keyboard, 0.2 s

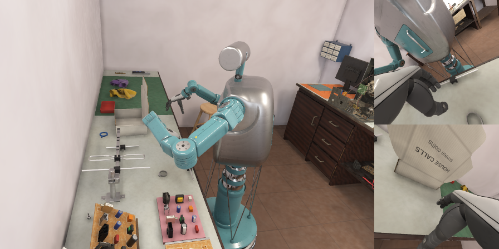R -13 784 1663, 0 100 0, -96 0 27, 96, tips 15 -12 123, 21 106 124, 4 106 125. L -11 752 1117, 3 100 3, -82 4 -57, 38, tips 15 -21 124, 21 -73 126, 4 -74 126. Base. Camera 886, 4 47 88, 100 -9 0

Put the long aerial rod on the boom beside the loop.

L> d37 f13 w8 e8 j1
